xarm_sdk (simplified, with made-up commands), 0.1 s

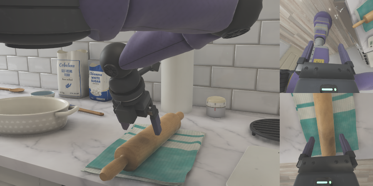R 354 -354 79, 36 -36 -86, -70 -71 0, 68. L 273 -50 293, 0 0 -100, 0 -100 0, 68. Camera -221 -169 290, 93 -30 -22, -30 -95 -1
right.set_servo_cartesian([354.4, -353.7, 79.2, 180.0, -30.4, -44.7])
right.set_gripper_position(850)
left.set_servo_cartesian([273.1, -49.7, 293.3, -179.8, 0.2, 0.0])
left.set_gripper_position(850)

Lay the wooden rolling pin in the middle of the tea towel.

right.set_servo_cartesian([339.6, -348.4, 116.3, 179.9, -30.3, -44.7])
left.set_servo_cartesian([273.1, -49.7, 293.4, -179.9, 0.1, 0.0])
